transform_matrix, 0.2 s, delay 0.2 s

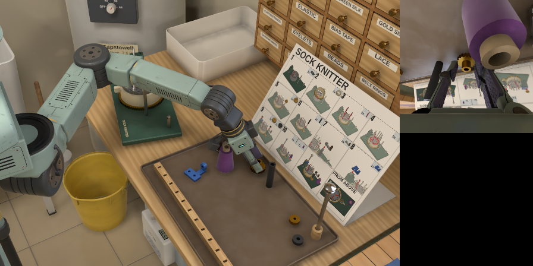R 786 -54 37, 43 -15 -89, 32 95 0, 36. Base. Camera 195 -811 1016, 35 64 -68, 88 -47 2
matrix: -0.845 0.317 0.432 0.786 0.281 0.949 -0.145 -0.054 -0.456 -0.001 -0.890 0.037; gripper: 0.036
base: 0.000 0.000 0.000

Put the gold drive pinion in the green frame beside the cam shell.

matrix: -0.844 0.317 0.432 0.786 0.282 0.948 -0.145 -0.054 -0.456 -0.001 -0.890 0.037; gripper: 0.000
